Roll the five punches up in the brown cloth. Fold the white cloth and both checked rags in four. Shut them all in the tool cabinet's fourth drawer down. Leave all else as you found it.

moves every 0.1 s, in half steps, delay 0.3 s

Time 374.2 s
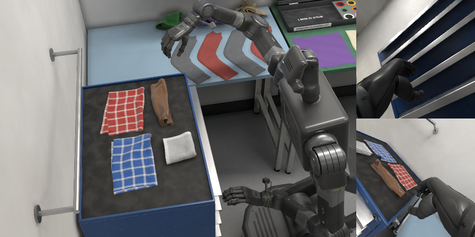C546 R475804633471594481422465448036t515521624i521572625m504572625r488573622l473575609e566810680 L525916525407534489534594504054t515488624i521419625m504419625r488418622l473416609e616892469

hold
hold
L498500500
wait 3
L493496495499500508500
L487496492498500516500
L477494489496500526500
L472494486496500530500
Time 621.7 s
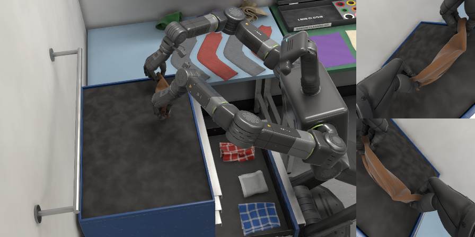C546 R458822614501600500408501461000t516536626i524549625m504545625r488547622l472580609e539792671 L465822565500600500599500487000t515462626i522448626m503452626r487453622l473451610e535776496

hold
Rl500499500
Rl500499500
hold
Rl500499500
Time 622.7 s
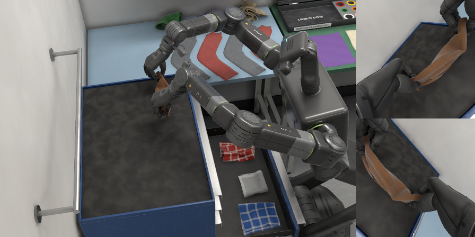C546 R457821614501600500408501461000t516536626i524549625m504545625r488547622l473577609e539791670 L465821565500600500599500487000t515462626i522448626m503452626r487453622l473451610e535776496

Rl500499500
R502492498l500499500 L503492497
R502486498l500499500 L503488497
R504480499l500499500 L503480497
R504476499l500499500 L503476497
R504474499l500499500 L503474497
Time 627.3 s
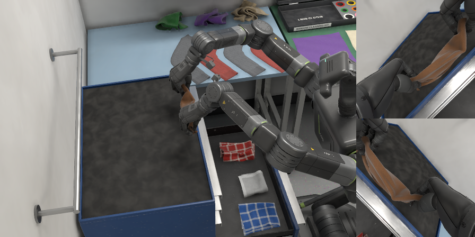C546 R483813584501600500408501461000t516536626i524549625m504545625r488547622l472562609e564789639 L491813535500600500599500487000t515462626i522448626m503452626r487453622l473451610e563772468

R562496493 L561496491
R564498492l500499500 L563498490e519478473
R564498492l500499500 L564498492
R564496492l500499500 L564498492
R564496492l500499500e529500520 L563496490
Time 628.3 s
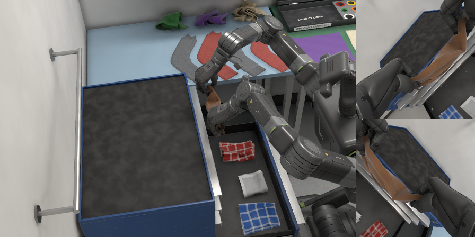C546 R510813581500600500408500461000t516536626i524549625m504545625r488547621l472558609e576791649 L518813533500600500599500487000t515462626i522448626m503452626r487453622l473451610e571764455

R547530492 L545532492500500500500
R535544492l500499499 L535544492
R523554493 L521554493
R511558496 L511556494
R507558496 L507556494
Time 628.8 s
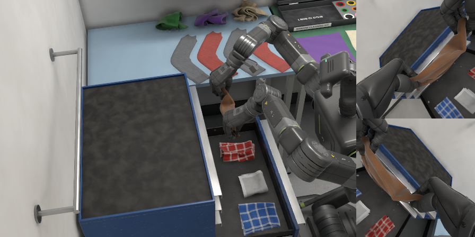C546 R522816580500600500408500461000t516536626i524549625m504545625r488547621l473556609e581794654 L530816531499600500599500487000t515462626i522448626m503452626r487453622l473451610e574761451

R505558497 L507558494500500502500e486516503
R505558497500500502500l500501500 L507558494e487516505
R505558497e512516508 L505558495e485518505
R505558495 L505558495e481524506
R505556495 L505558495e481524506
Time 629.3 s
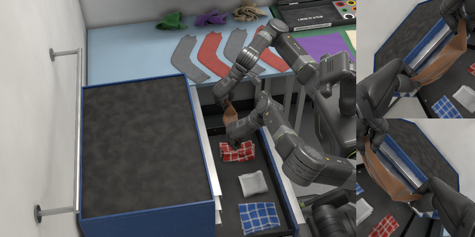C546 R525832579500600500408500461000t516536626i524549625m504545625r488547621l473555608e584800656 L533832530499600500599501487000t515462626i522448626m503452626r487453622l473451610e571766450

R503558497 L505560495e481524506
R505558497 L505558495
R503558497498500500500 L505558495500500502500
R505558497498500502500 L505560495
R503558497 L503558495
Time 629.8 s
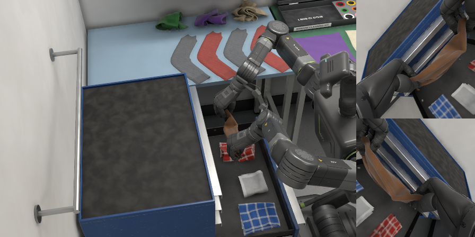C546 R525847578500600500408500461000t516536626i524549625m504545625r488547621l473556608e585803657 L533847530499600500599501487000t515462626i522448626m503452626r487453622l473451610e567771452

R503558497 L503558495500500502500e480534510
R503558497498500502500 L503558495e482530512
R504558499 L503558497501500504500
R504558499499500504500e500512502 L503558497e477552507
R502556500e498512498 L503558497501500504500e474568502
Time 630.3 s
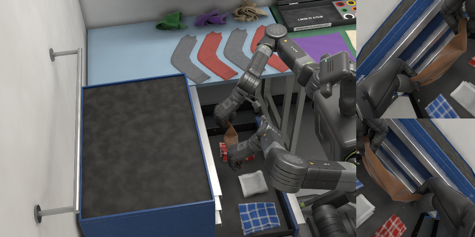C546 R526862577499600500408499461000t516536626i524549625m504545625r488547621l473556608e585808658 L534862529498600500599502487000t515462626i522448626m503452626r487453622l473451610e562779454

R502558498499498504500e496514501 L501558496501500504500e479570496
R500558500499500504500 L501560496501500504500e481572498
R502558500499500504500 L502558498501500504500e485578495
R502558502499500504500 L503560497501500504500e488586490
R502558500499500504500 L502558498499500506500e492588490
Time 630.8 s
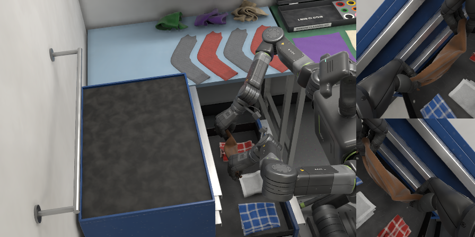C546 R526877577496600498408496460000t516536626i524549625m504545625r488547621l473556608e584811658 L534877529495600501599505487000t515462626i522448626m503452626r487453622l473451610e557791455

R502560500 L501560496e496588493
R502558500499500504500 L502558498501500504500e500586492
R502558502 L502560498501500504500e506586490
R502558502499500504500 L502558498501500506500e509582492
R500556500499500504500 L501556496e511570496
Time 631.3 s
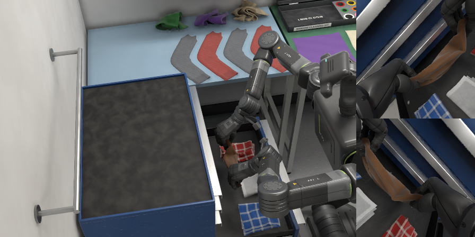C546 R526891577493600497408493461000t516536626i524549625m504545625r488547621l473556608e582816656 L534891529492600501599508487000t515462626i522448626m503452626r487453622l473451610e554811453

R502552500 L501552496501498504500e511564496
R502542500498500502500 L499544496e515558495
R502532502 L501534496501500504500e513546495
R502522500498500502500 L501522496
L502510498
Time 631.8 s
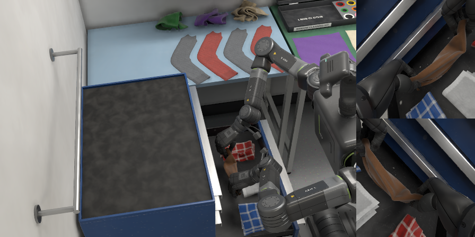C546 R526906577490599496409490460000t516536626i524549625m504545625r488547621l473556608e578822654 L534906529489599502599511487000t515462626i522448626m503452626r487453622l473451610e556829452

R500502500 L500502498
L500498498
hold
hold
E503508
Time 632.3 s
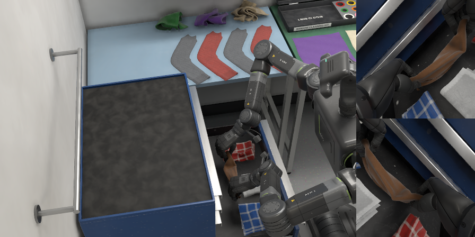C546 R526910577489599495409488461000t516536626i524549625m504545625r488547621l473556608e577824653 L534910529488599502598512487000t515462626i522448626m503452626r487453622l473451610e558836451

E512532
E524561
E532580
E531578
E521554
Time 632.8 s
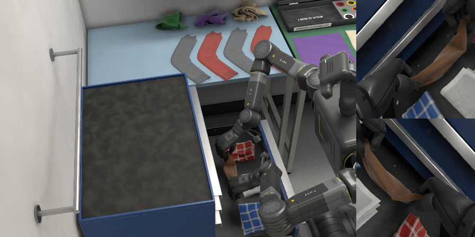C546 R526910577489599495409488461000t516536626i524549625m504545625r488547621l473556608e577825653 L534910529488599502598512487000t515462626i522448626m503452626r487453622l473451610e558836451

hold
hold
hold
hold
hold
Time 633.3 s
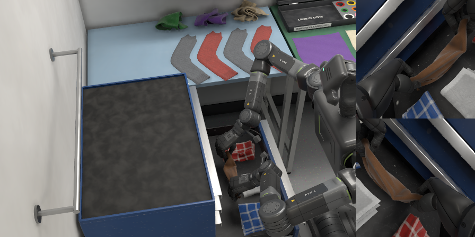C546 R526910578489599495409488461000t516536626i524549625m504545625r488547621l473556608e577824653 L534910529488599502598512487000t515462626i522448626m503452626r487453622l473451610e558836451

hold
R500498500 L500500498
R500502500 L500502498
R498506500 L498508498
R496510500500500502500 L496510500
R494512500 L496512500500500502500
R496512500 L496512500e506522500
R496512498 L496514498e510528497
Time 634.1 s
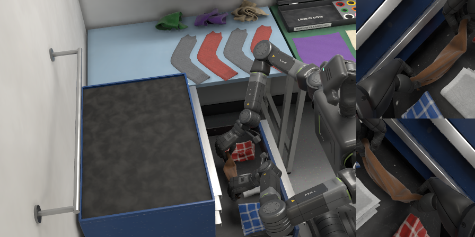C546 R526911578489599495409488461000t516536626i524549625m504545625r488547621l473556608e577825653 L534911529488599502598512487000t515462626i522448626m503452626r487453622l473451610e558836451

R496510498 L496514496e512528495
R496510498500500502500 L496512498500500502500e508520499
R496510500 L496512498
R496512500 L494512500
R494510500 L494512498
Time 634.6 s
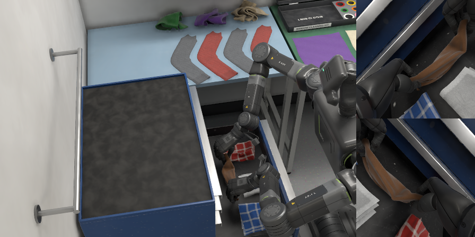C546 R524915578489599495409488461000t516536626i524549625m504545625r488547621l473556608e576827652 L532915529487599502598513487000t515462626i522448626m503452626r487453622l473451610e560841451

R494512500 L496512498
R494512500 L496512496
R494512498 L494512496
R494510498 L494512498
R494510498 L494512498
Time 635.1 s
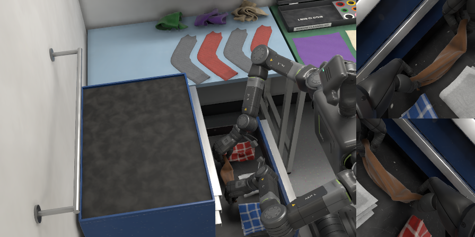C546 R522918578488599495409487461000t516536626i524549625m504545625r488547621l473556608e575829651 L530918529486599502598514487000t515462626i522448626m503452626r487453622l473451610e561844451

R494510500 L494512498
R494512500 L494512496
R492510501 L494510496
R494510498 L496510496
R496508498 L496508498
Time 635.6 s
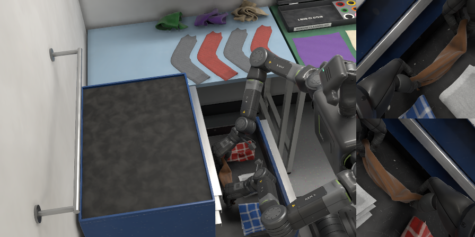C546 R521922578488599495409487461000t516536626i524549625m504545625r488547621l473556608e573831649 L528922529486599502598514487000t515462626i522448626m503452626r487453622l473451610e561846452

R498506498 L498506498
R500502498 L498504498
R500500498
hold
hold
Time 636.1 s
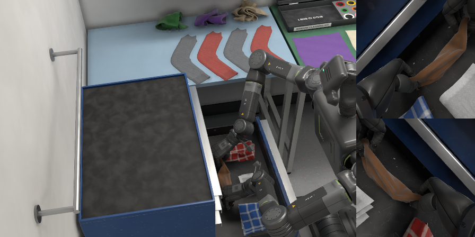C546 R519925578488599495409487461000t516536626i524549625m504545625r488547621l473556608e572833648 L527925529486599502598514487000t515462626i522448626m503452626r487453622l473451610e562847452

hold
hold
hold
R500496500498500502500t501523490i496490495m501498498r499503501l500503501 Lt502476490i498512495m502504497r500497500l499498500
Rt500507496i498502500m500511501r499508500l499510502 L500496498500500502500t501493496i499498500m500491500r499489501l496488501
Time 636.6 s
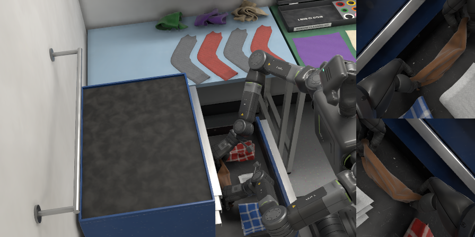C546 R519925578488599495409487461000t516536626i524549625m504545625r488547621l473556608e572833648 L527925529486599502598514487000t515462626i522448626m503452626r487453622l473451610e562848453

R500496500t499488499i499519501m500524502r499527502l499517501 L500494498t500513499i500482500m500479501r499478502l499479501
R500494498500500502500t500481500i499524501m500527502r499529501l501515500 L500492498500500504500t500522499i500478499m500475501r500479500l500477500e496494504
R500492498498500504500t500479500i499521499m501517499r501518499l501510499 L500492500500500504500t500523500i500480499m501484499
R500492498498500504500t500489500i498512499m500509499r501506498l501507499 L500494500500500504500t500512500i500490499m501490499r501491498l501491499
R500492500498500504500t500497500i499505499m500504499 L500494500r500493499l501495499
